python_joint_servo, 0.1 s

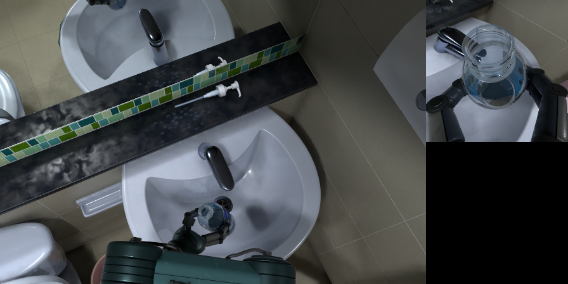R joints 50 -65 63 126 124 -60 78, 283 -243 937, -36 -84 -41, -92 24 31, 59, tips 0 -38 122, 10 34 123, -10 36 123. Torso joints 765. Camera 263 -39 1947, 8 -36 -93, -94 -34 5
arm.servo_j([0.881, -1.133, 1.100, 2.202, 2.164, -1.054, 1.367])
arm.gripper.move(0.059)
arm.move_thumb(0.000, -0.038, 0.122)
arm.move_index(0.010, 0.034, 0.123)
arm.move_middle(-0.010, 0.036, 0.123)
torso.move(0.765)

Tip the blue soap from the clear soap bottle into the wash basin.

arm.servo_j([0.880, -1.132, 1.100, 2.201, 2.165, -1.054, 1.366])
arm.gripper.move(0.044)
arm.move_thumb(0.000, -0.021, 0.120)
arm.move_index(0.010, 0.019, 0.121)
arm.move_middle(-0.010, 0.023, 0.122)
